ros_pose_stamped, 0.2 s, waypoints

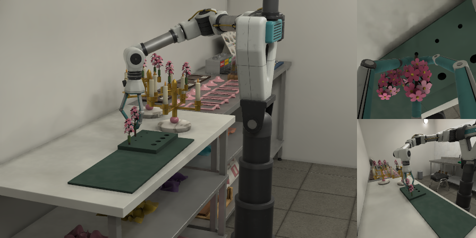R 579 -194 89, 0 0 -100, -88 -48 0, 10, tips 0 -12 199, 10 5 199, -9 5 199. Base. Camera -466 1800 728, 38 -89 -26, -92 -39 0
pose: {position: {x: 0.5795, y: -0.1942, z: 0.0888}, orientation: {x: -0.861, y: 0.509, z: 0.000, w: 0.002}}
gripper: {position: 0.0097}
thumb: {thumb_x: 0.0000, thumb_y: -0.0120, thumb_z: 0.1988}
index: {index_x: 0.0098, index_y: 0.0055, index_z: 0.1991}
middle: {middle_x: -0.0091, middle_y: 0.0053, middle_z: 0.1990}
base: {forward: 0.0000, left: 0.0000, turn_left: 0.000}

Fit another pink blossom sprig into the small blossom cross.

pose: {position: {x: 0.5792, y: -0.1954, z: 0.1560}, orientation: {x: -0.844, y: 0.537, z: 0.003, w: -0.001}}
gripper: {position: 0.0000}
thumb: {thumb_x: 0.0000, thumb_y: -0.0093, thumb_z: 0.1980}
index: {index_x: 0.0063, index_y: 0.0030, index_z: 0.1979}
middle: {middle_x: -0.0060, middle_y: 0.0036, middle_z: 0.1977}
base: {forward: 0.0000, left: 0.0002, turn_left: 0.000}
